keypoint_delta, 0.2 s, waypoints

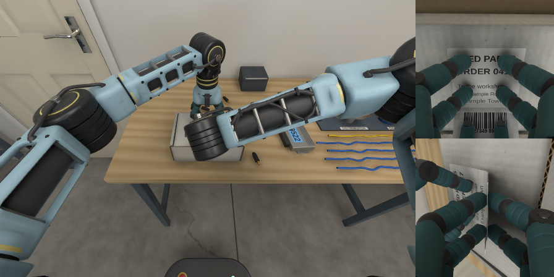R -1 386 351, 0 71 71, 0 71 -71, 0, tips 19 -5 131, 19 9 132, -19 9 131, -19 -6 131. L -1 397 417, 0 100 0, 100 0 0, 24, tips 18 20 131, 19 -20 131, -19 -20 131, -19 20 131. Base. Head 0 50. Camera 497, 0 77 64, 100 0 0

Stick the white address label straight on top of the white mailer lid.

R500499500500494505500506493t500491499i500506499m500507499r500493499 L500505500505501500496501500t500501500i500500500m500499500r500500500 B500500500
